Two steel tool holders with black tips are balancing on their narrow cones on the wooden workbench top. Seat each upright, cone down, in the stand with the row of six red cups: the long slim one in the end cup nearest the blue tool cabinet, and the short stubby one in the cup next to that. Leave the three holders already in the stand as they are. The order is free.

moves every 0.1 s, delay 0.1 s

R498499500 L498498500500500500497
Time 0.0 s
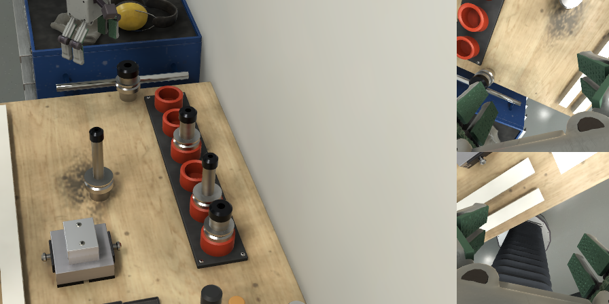C542 R399738460500600501450501413112e324696394 L446731585499600500451499413112e363690639

L497499494499499499500
L496502486499497497489
L495505475498494494500
L493506465496490491487
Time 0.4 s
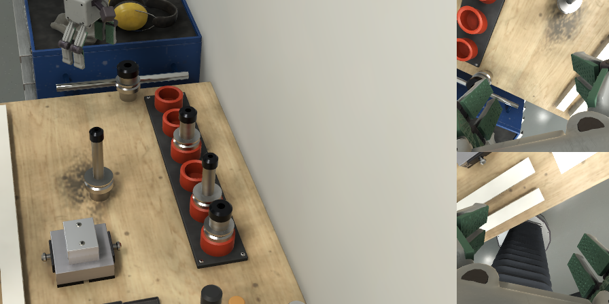C542 R399738461500600501450501413112e324696394 L446732582502600499454500411099e363690639

L492506461495488489500
R498498499 L493505462495487488488
L493505464495486487500
L494504466496486486488
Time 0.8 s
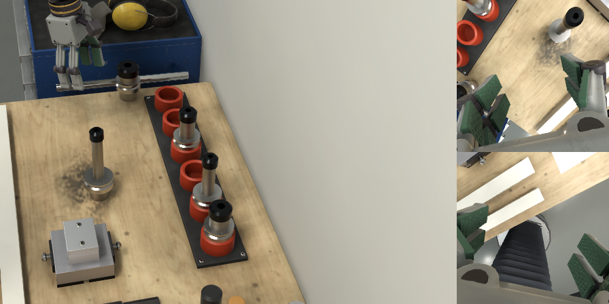C542 R399738460500600501450501413112e324696394 L444735566518598495471500404080e362690640

L494505466497486486500
L495506465497486486492
L496507469498489489500
L497505479498492492500
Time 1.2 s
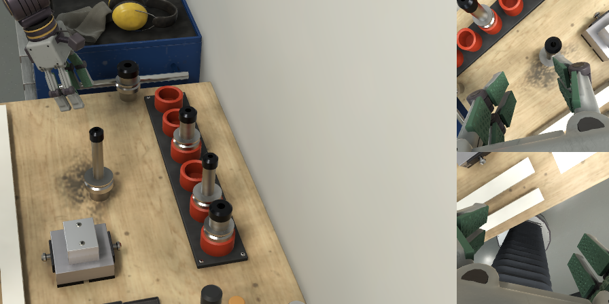C542 R399738460500600501450501413112e324696394 L442738552538592497491501400064e366693639

L499504488499494495500
L498503488499495495500e522553487
L497505487500496496500e521549484
L498504486500496495500e518539483
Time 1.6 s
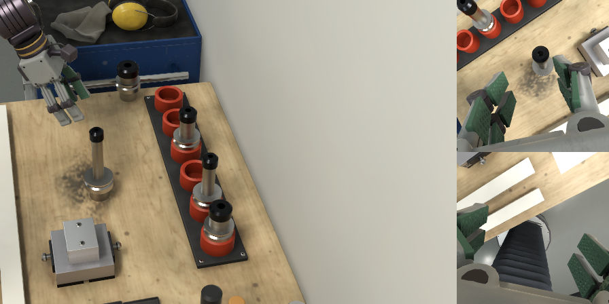C542 R399738461500600501450501413112e325696394 L442741545545589499499500400064e374711635

L498506485500496496500
L499507486500497496500
L499504491
L499500497500499499500
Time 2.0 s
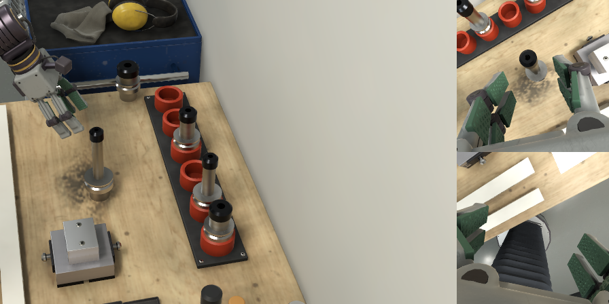C542 R399738460500600501450501413112e324696394 L442744539550587502504500400064e381725629

hold
hold
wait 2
L497498500
L497497500
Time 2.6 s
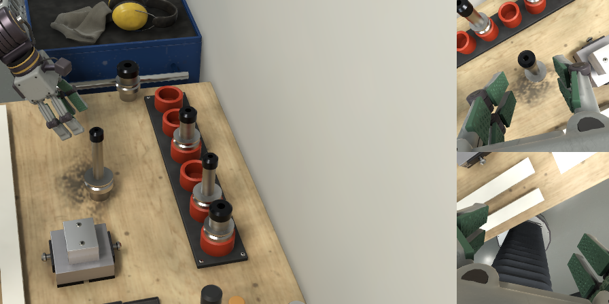C542 R399738461500600501450501413112e324696394 L442744539550587502504500400064e381726628

hold
hold
hold
L502505501
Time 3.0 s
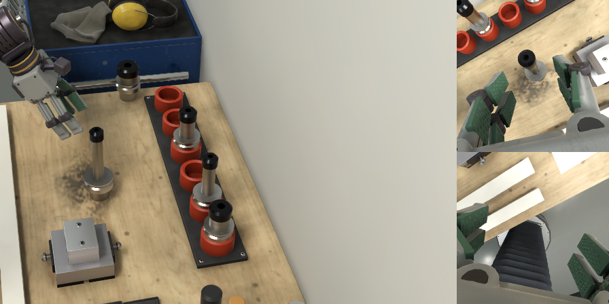C542 R399738460500600501450501413112e324696394 L442744539550587502504500400064e381726628

L506514502
L511523502
L514528502
L516531502
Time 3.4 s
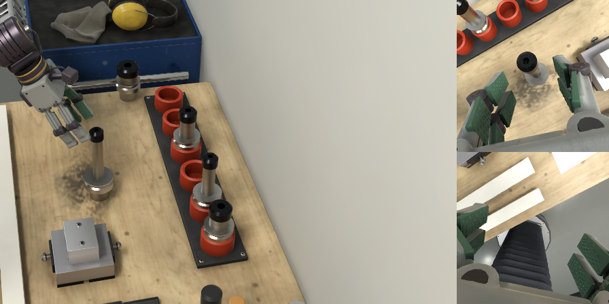C542 R399738460500600501450501413112e325696394 L446751540550587502504500400064e380726629

L516530502
L513526501
L510520500
L507514500
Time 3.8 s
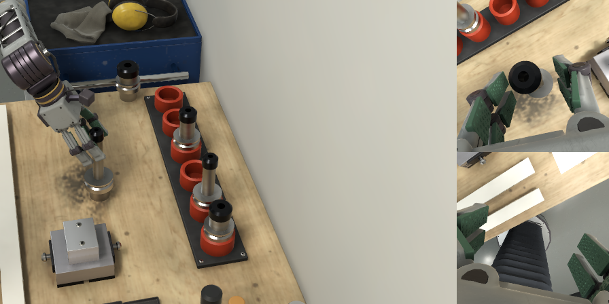C542 R399738461500600501450501413112e324696394 L453764541550587502504500400064e380729629

L504510500
L502504500
hold
hold
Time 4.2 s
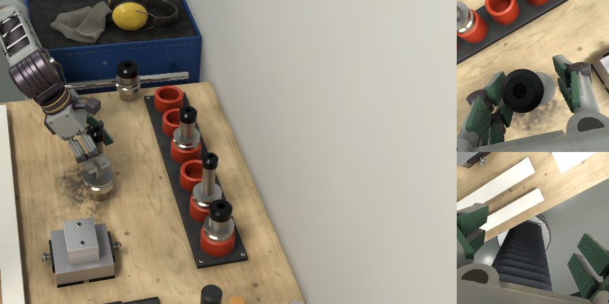C542 R399738460500600501450501413112e324696394 L455768541550587502504500400064e380731628

L498498500500500500460
L498498500500500500460
L498498500501500500460
L499498500501500500460
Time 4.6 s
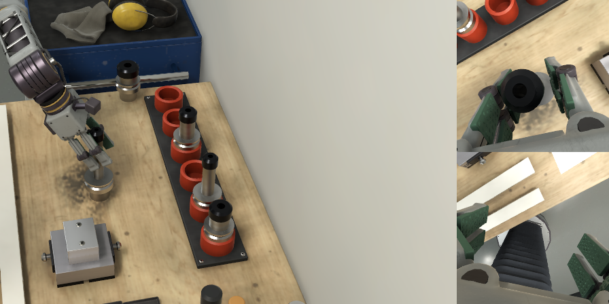C542 R399738460500600501450501413112e324696394 L455768541550587502504500400034e380731628

L499498500500500500476
hold
hold
hold
L499491500
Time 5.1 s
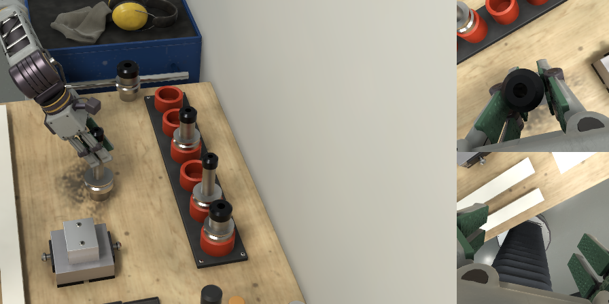C542 R399738461500600501450501413112e324696394 L455768541550587502504500400024e380731628

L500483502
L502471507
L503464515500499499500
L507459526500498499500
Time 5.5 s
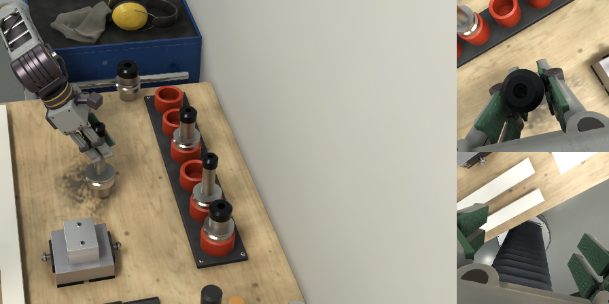C542 R399738460500600501450501413112e324696394 L456764542549587502504500400024e380730628

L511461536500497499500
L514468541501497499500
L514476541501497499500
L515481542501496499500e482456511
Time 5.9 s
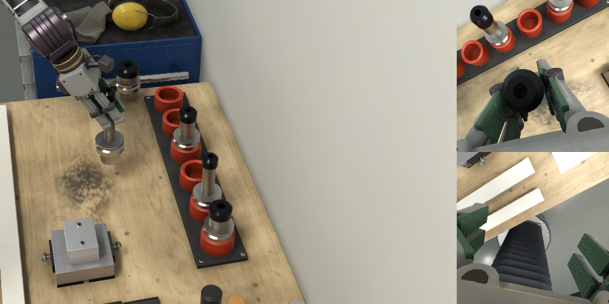C542 R399738461500600501450501413112e324696394 L461750555549587504508500400024e375713635

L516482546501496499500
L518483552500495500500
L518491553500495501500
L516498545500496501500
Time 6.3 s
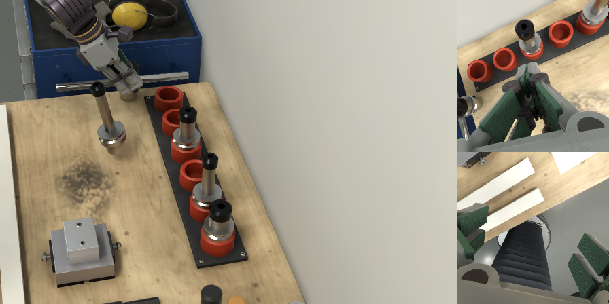C542 R399738460500600501450501413112e324696394 L469743574550586507514500401000e366694639

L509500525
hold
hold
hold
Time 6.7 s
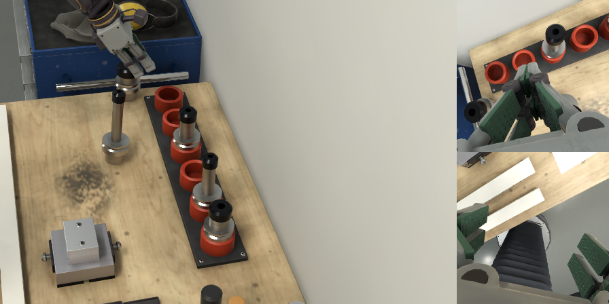C542 R399738461500600501450501413112e324696394 L474743587549587508518500402000e363690640

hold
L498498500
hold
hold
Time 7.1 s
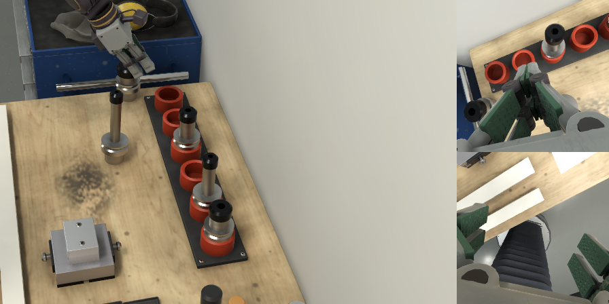C542 R399738460500600501450501413112e324696394 L474743586549587509518500402000e363690640

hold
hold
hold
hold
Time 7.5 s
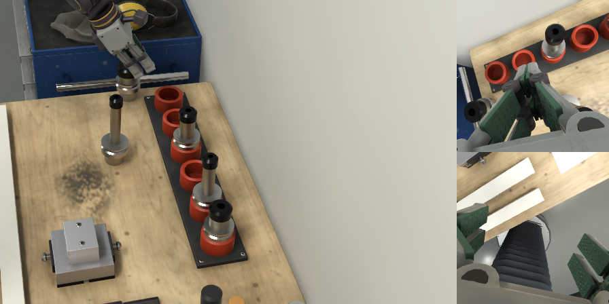C542 R399738460500600501450501413112e324696394 L474743586549587509518500402000e363690640

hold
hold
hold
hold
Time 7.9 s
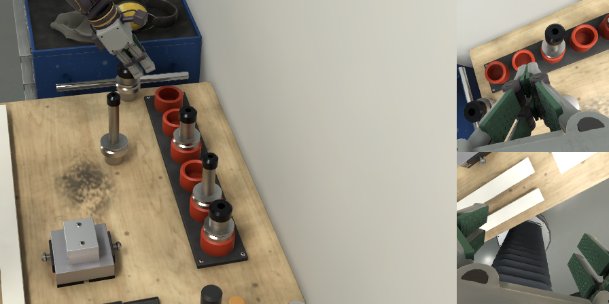C542 R399738460500600501450501413112e324696394 L474743586549587509518500402000e363690640

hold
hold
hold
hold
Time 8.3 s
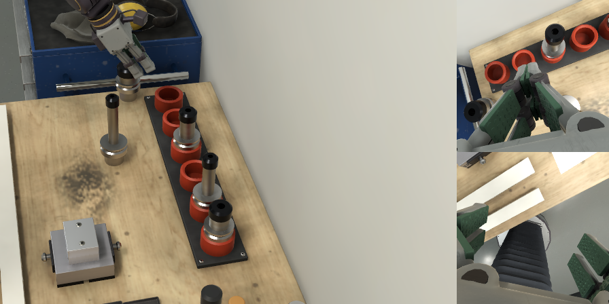C542 R399738460500600501450501413112e324696394 L474743586549587509518500402000e363690640

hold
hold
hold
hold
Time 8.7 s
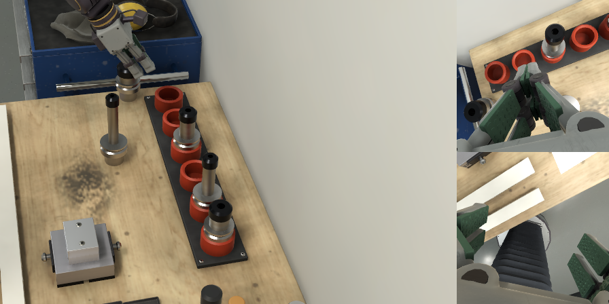C542 R399738460500600501450501413112e324696394 L474743586549587509518500402000e363690640

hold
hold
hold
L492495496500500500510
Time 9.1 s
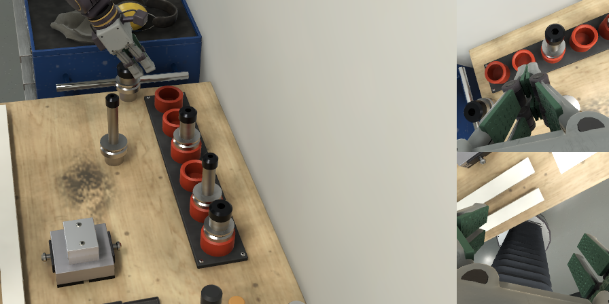C542 R399738460500600501450501413112e324696394 L474743586549587509518500402000e363690640

L484492491500500500526
L474488485
L467487479500501500540
L460490475
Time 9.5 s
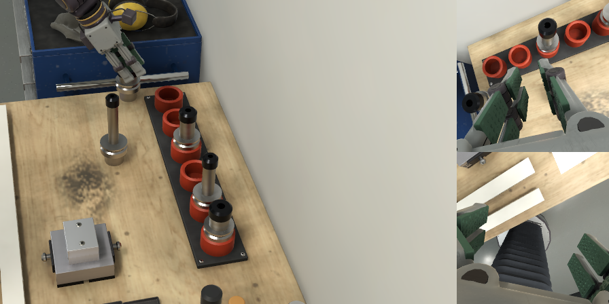C542 R399738461500600501450501413112e324696394 L467740582549587509518500402029e360687640

L458495473500501500529
L462504475500501500500
L469512479500501500500
L480515486
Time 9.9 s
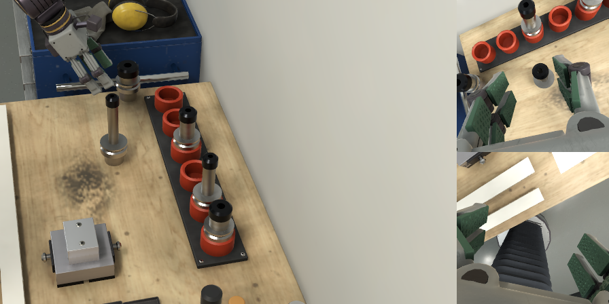C542 R399738460500600501450501413112e324696394 L451740571550586508516500401064e355682641

L488514491
L494507496
hold
hold
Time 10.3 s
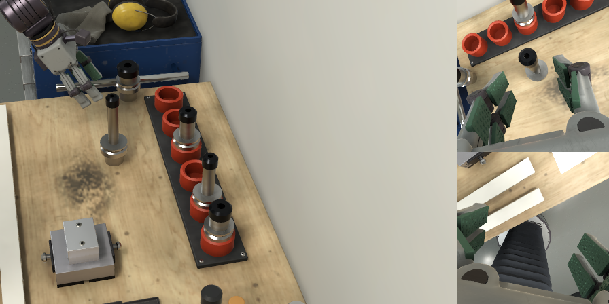C542 R399738461500600501450501413112e325696394 L447745568550586508516500401064e355682641

L498498499
L499499499
L503505500
L507512502
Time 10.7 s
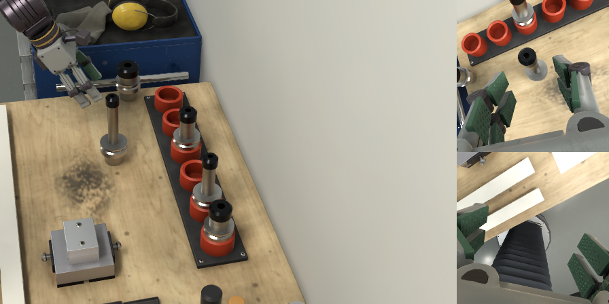C542 R399738460500600501450501413112e324696394 L447745568550587508516500401064e355682641

L511521502
L515527503
L516529503
L515527503
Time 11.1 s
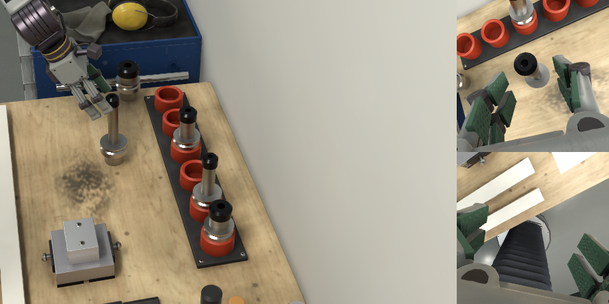C542 R399738460500600501450501413112e324696394 L453756569549587508516500401064e359686640

L513523502
L510519501
L507513501
L504508501
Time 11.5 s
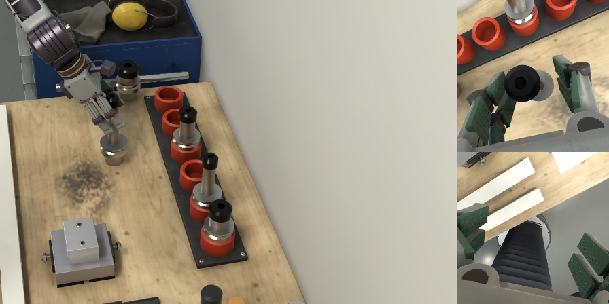C542 R399738460500600501450501413112e324696394 L459766570549587508516500401064e365692639

L502502501
L499500500
hold
L498498499500500500460
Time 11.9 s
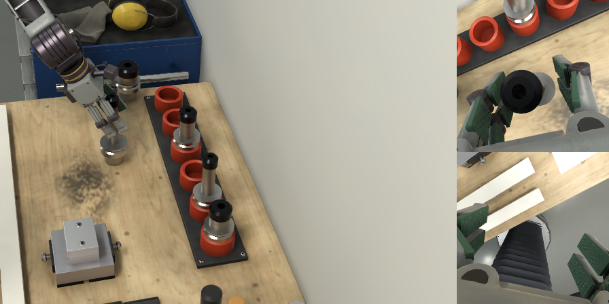C542 R399738460500600501450501413112e324696394 L460768571549587508516500401064e366694639

L498498499500500500460
L499498500500500500460
L499498500500500500460
L498498500500500500468
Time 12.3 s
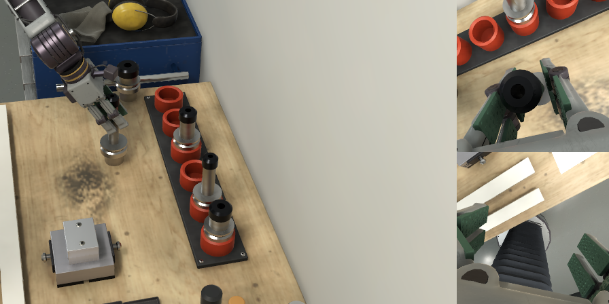C542 R399738460500600501450501413112e324696394 L460768571549587508516500401024e366694639

L498498499
hold
hold
L498491500
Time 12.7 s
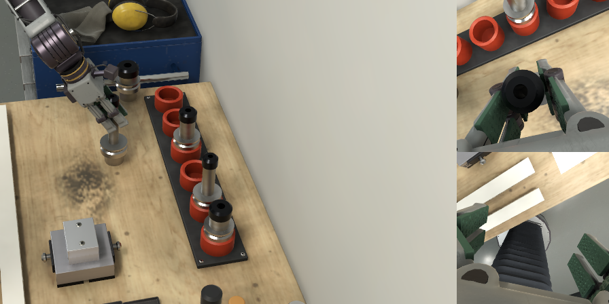C542 R399738461500600501450501413112e324696394 L460768571549587508516500401024e366694639

L499483501
L502471504
L504463509
L508456519500499499500
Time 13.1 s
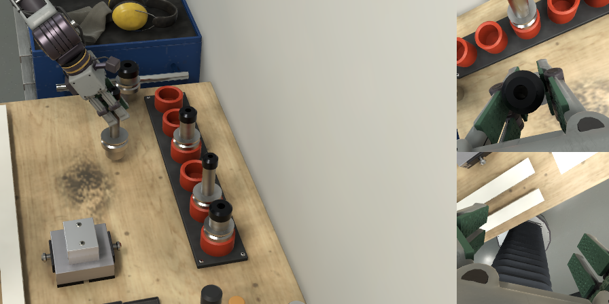C542 R399738460500600501450501413112e324696394 L461761572549587508516500401024e365693639

L513456529500498499500
L518463537500497499500
L521473542501497499500
L524480545501497499500
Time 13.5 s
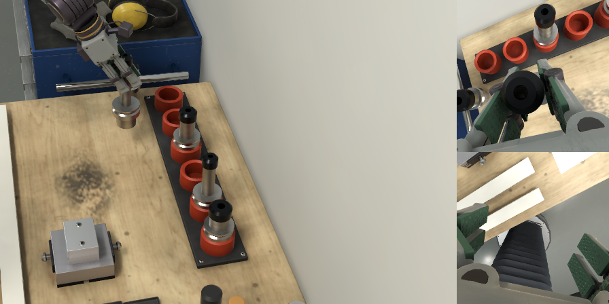C542 R399738460500600501450501413112e324696394 L467747584548587509519500402024e360687640

L525485546500497499500
L524490547500497499500
L523495546501497499500
L521501543501497499500
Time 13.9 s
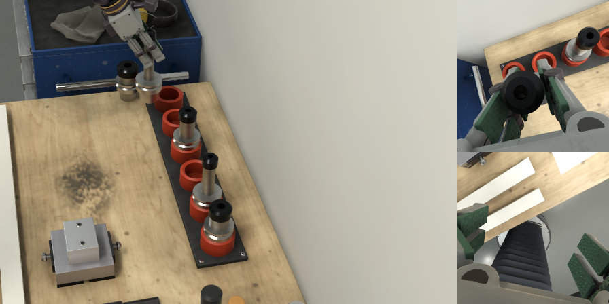C542 R399738461500600501450501413112e324696394 L479743604548587511523499403024e359687641

L519506538500497500500
L515510531
L510512522501499499500
L504511513501499499500
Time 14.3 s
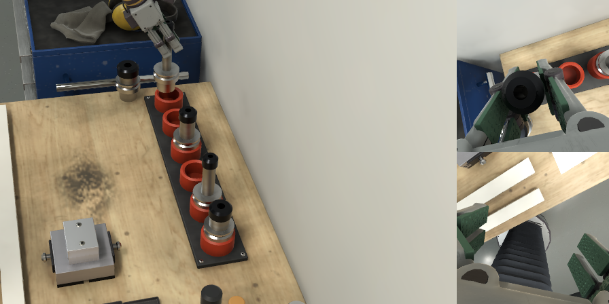C542 R399738461500600501450501413112e324696394 L488748620548587512526499403024e362691640

L500508505
L497503500
hold
L497495499
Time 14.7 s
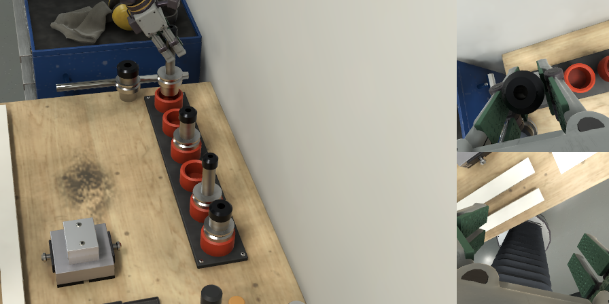C542 R399738460500600501450501413112e324696393 L489753622548587513526500404024e363693640

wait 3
L497494499
hold
hold
L497494499
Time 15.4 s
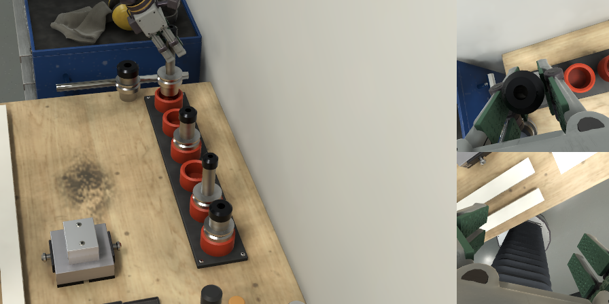C542 R399738461500600501450501413112e324696393 L489753622548587513526500404024e363693640

hold
hold
L496500499
L496505499
L496510499
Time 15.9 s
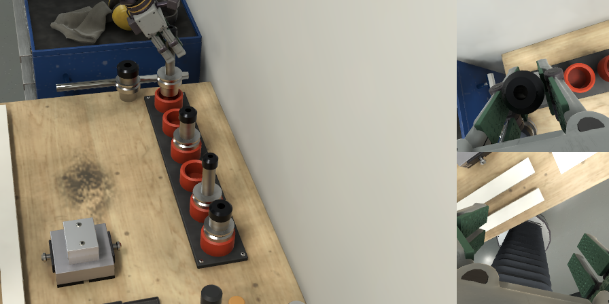C542 R399738461500600501450501413112e324696393 L489754622548587513526500404024e363692640

L497511499
L497512499
L497510500
L497506500
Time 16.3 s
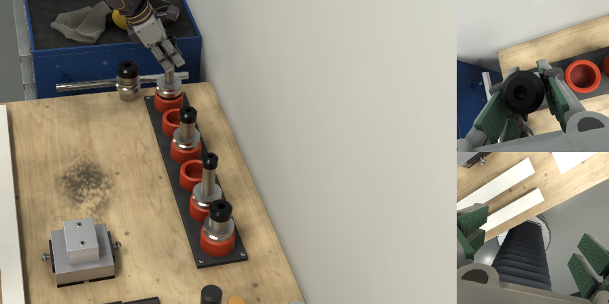C542 R399738461500600501450501413112e324696393 L489761622548587513526500404024e364693640

L497503499
L497500499
hold
hold
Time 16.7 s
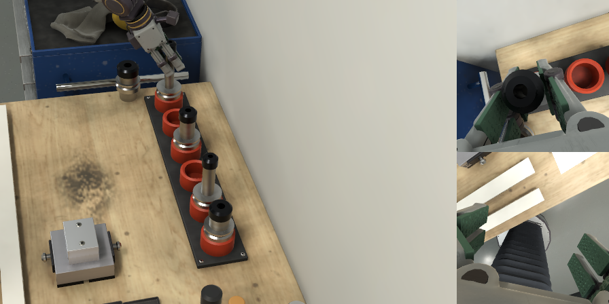C542 R399738461500600501450501413112e324696393 L489763622549586513526500404024e364694640

hold
L497495499
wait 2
L498495500
L497495499
hold
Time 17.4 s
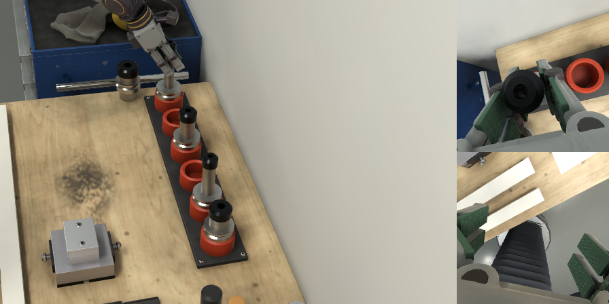C542 R399738461500600501450501413112e324696394 L489763622548587513526500404024e364694640

hold
hold
L498497500500500500532
hold
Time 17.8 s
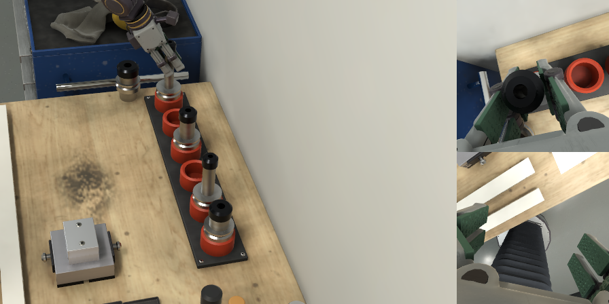C542 R399738461500600501450501413112e324696393 L489763622548586513526500404024e364694640

hold
hold
hold
hold
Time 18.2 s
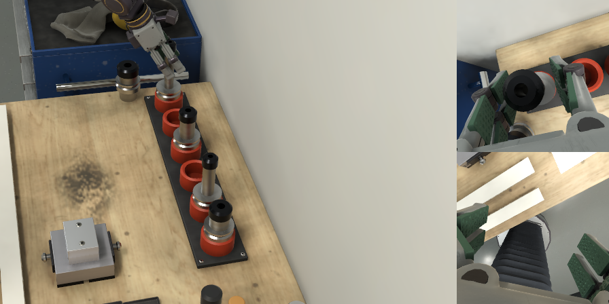C542 R399738460500600501450501413112e324696394 L489763622549586513526500404056e364694640

L498499499
hold
hold
L494491499
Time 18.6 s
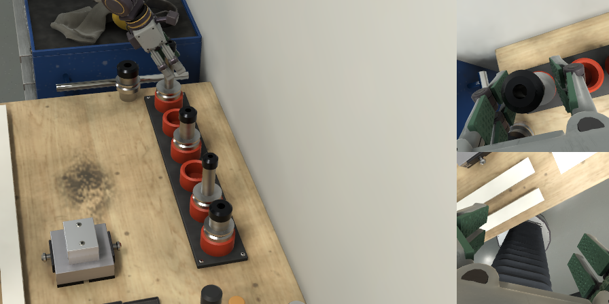C542 R399738460500600501450501413112e324696394 L489763622548586513526500404056e364694640

L489483497
L482469495
L475460494500500500503
L467462498500499501500
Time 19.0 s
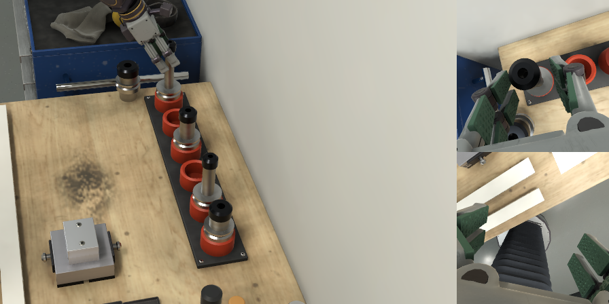C542 R399738461500600501450501413112e324696394 L484755621548586513527500404056e361689640

L461475502499498504516
L459500510498497507500
L461522517497496509517
L465535519496495510500
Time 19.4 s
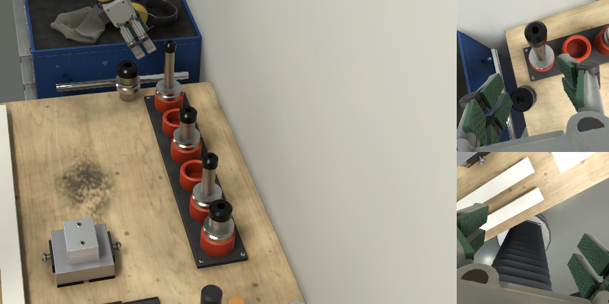C542 R398738460500600501450501413112e324696394 L468750623543589514530500405077e349678641

L471534517497496508500
L479527512498497506500
L486517508
L493506503
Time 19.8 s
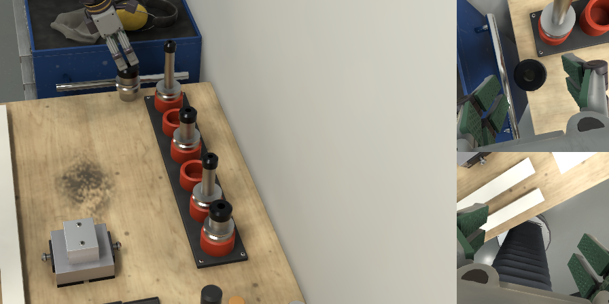C542 R399738461500600501450501413112e324696394 L458763630533594512535500406084e345676642

L496500501
hold
hold
hold
hold
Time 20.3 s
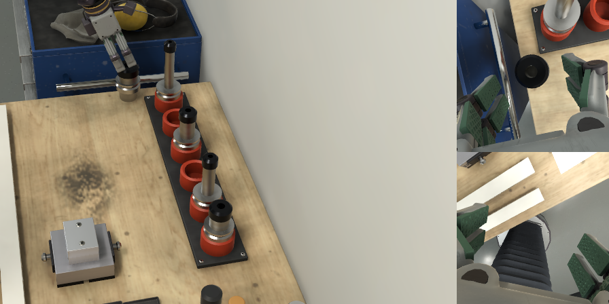C542 R399738461500600501450501413112e324696394 L457764631532594512535500406084e345676642

L499498499
L499499499
hold
hold
hold
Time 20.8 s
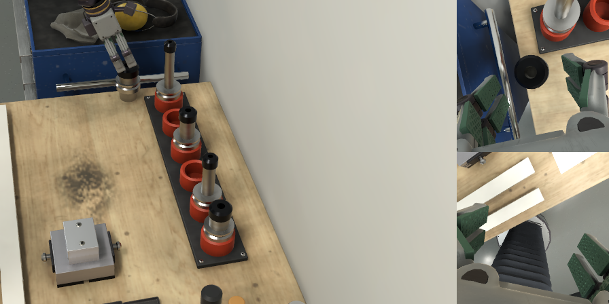C542 R399738460500600501450501413112e324696394 L457765630532594512535500406084e345676642

L501503501
L503509502
L505516503
L506519504500500500500
L506519503
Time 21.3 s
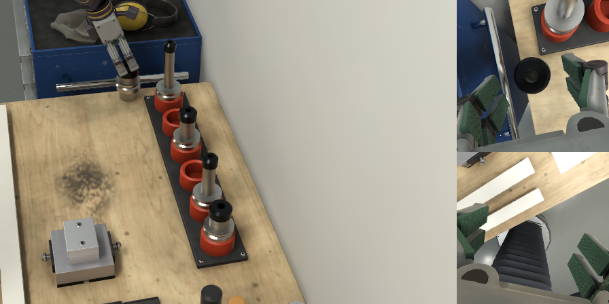C542 R399738460500600501450501413112e324696394 L459769631532594512535500406084e347678642

L505515503
L503511501
L501507501
L499503500
